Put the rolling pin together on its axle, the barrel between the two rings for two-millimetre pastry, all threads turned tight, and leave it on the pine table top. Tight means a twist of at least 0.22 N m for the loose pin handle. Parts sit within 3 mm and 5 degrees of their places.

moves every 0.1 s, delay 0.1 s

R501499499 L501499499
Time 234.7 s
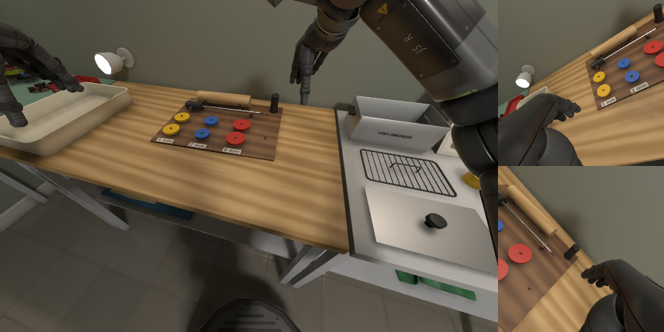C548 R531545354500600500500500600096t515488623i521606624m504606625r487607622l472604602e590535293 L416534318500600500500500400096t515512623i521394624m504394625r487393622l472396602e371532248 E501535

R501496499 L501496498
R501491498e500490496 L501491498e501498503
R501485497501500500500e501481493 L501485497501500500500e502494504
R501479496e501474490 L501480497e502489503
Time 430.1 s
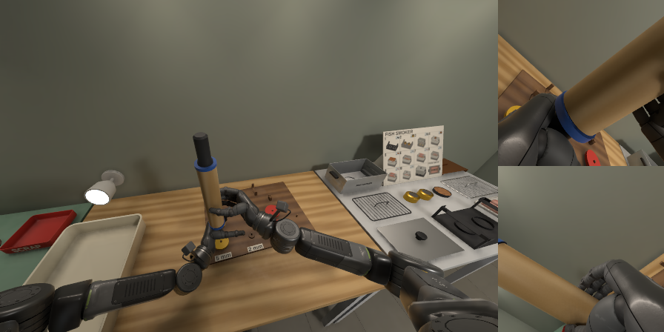C537 R475596334401488490490497599043t514517624i520575625m503575625r487575622l472575610e597612290 L487631344586504550550496414096t515514622i521399626m504399625r488400623l471399604e396600267 E485536

Lt506500500i500496499r500495499l500498499
Ll500498499
Lt500498500m500499500
Lt498498500
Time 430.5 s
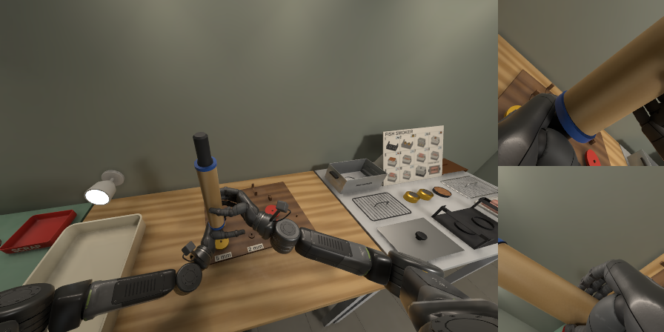C537 R475595334401488490490497599043t514517624i520575625m503575625r487575622l472575610e597612290 L487631344586504550550496414096t522515622i521395625m504394625r488394621l472396603e396600267 E485536

Lt497498500
Lt496498501
Lt494497501
Lt498497500
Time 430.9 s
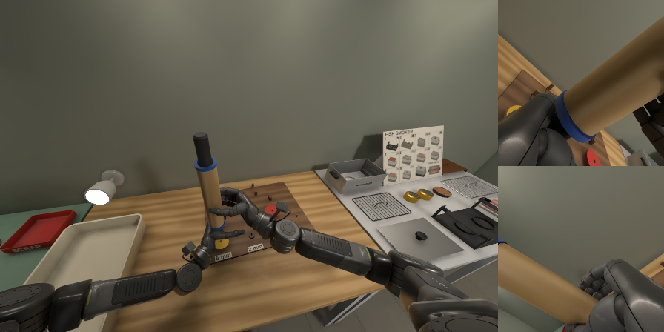C537 R475595334401488490490497599043t514517624i520575625m503575625r487575622l472575610e597612290 L487631344586504550550496414096t518513622i521395624m504394625r488394621l472396602e396600267 E485536

Lt497497500
Lt502499500
Lt497499500
Lt503499500
Lt501498500
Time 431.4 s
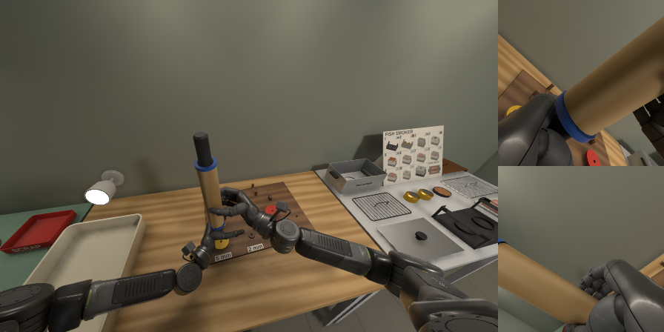C537 R475595334401488490490497599043t514517624i520575625m503575625r487575622l472575610e597612290 L487631344586504550550496414096t515510622i521395624m504394625r488394621l472396602e396600267 E485536

Lt503499500
Lt500499500
Rt505532491l499499500 Lt501500500
R500496498 L497497497t498497503i500507501m500504500r500504500l500503502
R500491498 L489492492t498498502i500508501m500505500r500505500
R499485499 L478485487t498499501i500507500m500505500r500505500l500503502
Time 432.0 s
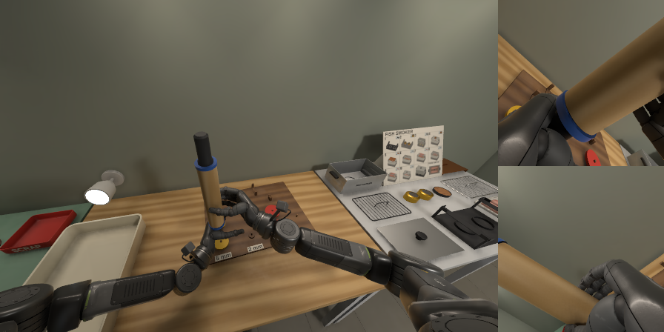C537 R475595334401488490490497599043t514517624i520575625m503575625r487575622l472575610e597612290 L486631343586504550550496414095t517508624i521399625m504396625r488396622l472397603e396600267 E485536

R499483499 L468478481t499500500i500503500m500505500r500505500l501504502
R499481499t503532491l501498500 L463472478t499498500m500501500r500505500l501504502e465474475
R499481499501499499500 L461469477t500489502i500505501m500503500e464470471
R498483500503497498500 L459467478t500497500i500500501m500503500e465468467
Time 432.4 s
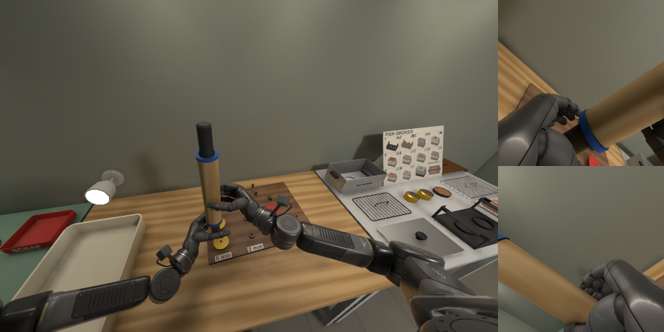C536 R475589334401488490490497599043t515517624i520575625m503575625r487575621l472573610e598608294 L474622336586504550551496414088t515506625i521404625m504401625r488402621l472402606e385593259 E485536

R497490501505496496500 L456470481t500495501i500503500
R495495503507494494500e502479517 L453471485t500504499i500498499m500501500
R493499504510492492500e501475519 L450474490t500499500i500499500m500501500
R491502506512490490500e499474520 L449476492t500502499i500497500m499500500
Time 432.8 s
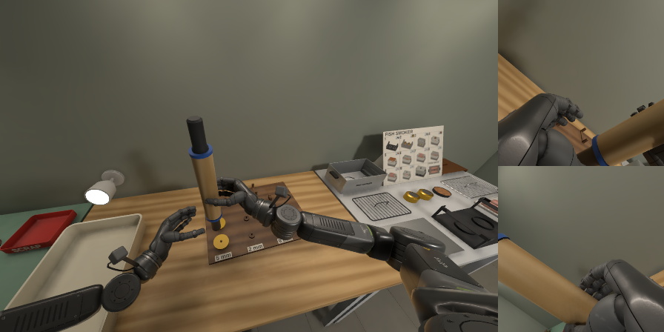C536 R473586335402495483483491598043t515517624i520575625m503575625r487575621l472573610e599601300 L456611330586504550551496414082t515502625i521406625m504403625r488403621l473403606e372581245 E485536

R491503506513489490500e497477518 L449478493m500501500
R491503506513489490500e494478518 L448478493
R491503506513489489500 L448478493
R490503506514489489500i501483497m502489497r500495499l499499500 L448477493
